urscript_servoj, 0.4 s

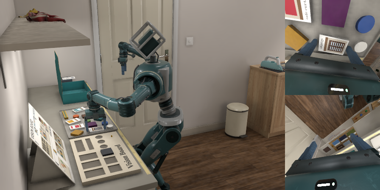R joints 126 88 -93 128 113 -115 45, 280 -360 204, 0 0 -100, 0 100 0, 110. L joints 75 76 -79 123 -95 89 -22, 362 324 24, 0 0 -100, -93 -37 0, 96. Torso joints 327. Base. Camera -56 1843 767, 8 -94 -33, -100 -8 -2
servoj([2.1937, 1.5301, -1.6162, 2.2311, 1.9696, -1.9996, 0.7879]) # right
rq_move(0) # right
servoj([1.3067, 1.3351, -1.3811, 2.1407, -1.6562, 1.5473, -0.3885]) # left
rq_move(32) # left
set_torso([0.327])
set_base([0.000, 0.000, 0.0000])

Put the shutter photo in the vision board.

servoj([1.3064, 1.3342, -1.3811, 2.1424, -1.6565, 1.5474, -0.3859]) # left
rq_move(68) # left
